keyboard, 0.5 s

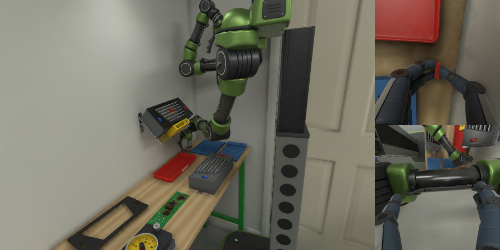R 194 -42 1222, 0 100 0, -92 0 40, 126, tips 0 -75 146, 12 74 147, -12 74 147. L -69 597 1297, -22 97 -3, -84 -18 52, 5, tips 0 11 144, 12 -11 146, -12 -10 146. Base. Camera 1471, -2 31 95, 100 7 0

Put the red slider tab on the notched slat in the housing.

L> d2 r22 s17 q1 j2 x5 index 0 1 -1
